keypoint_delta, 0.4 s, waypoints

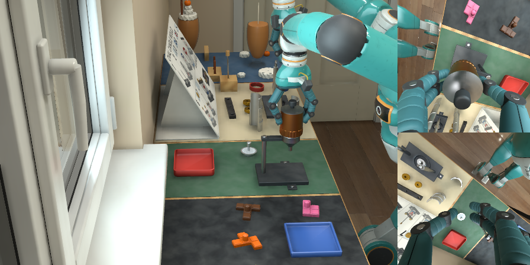R 236 585 1582, 10 99 -4, 64 -9 -76, 21, tips 0 -20 145, 12 18 146, -12 18 146. L 221 663 1364, 0 100 1, -96 1 -27, 48, tips 0 33 145, 12 -33 146, -12 -33 146. Base. Camera 836, -1 46 89, 100 2 0

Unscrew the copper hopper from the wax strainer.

R500500500497500503503499496t500500500i500500500m500500500 L500500498531499455472499544t500502500i500498500m500498500
